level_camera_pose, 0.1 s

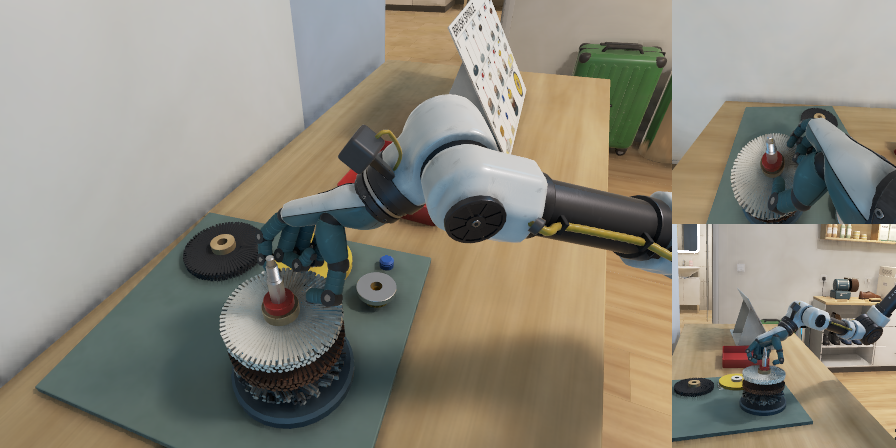R -72 336 313, -37 82 -42, -75 0 66, 30, tips 16 15 108, 16 77 108, 6 44 74, -10 40 66, -21 40 59. Base. Camera 1250, -4 62 78, 100 6 0
R482584328463582458425500566030t500500500i500500500m500500500r500500500l500500500 B500500500

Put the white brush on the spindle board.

R480587326462583458425500566024t501505499i500496499l500500499
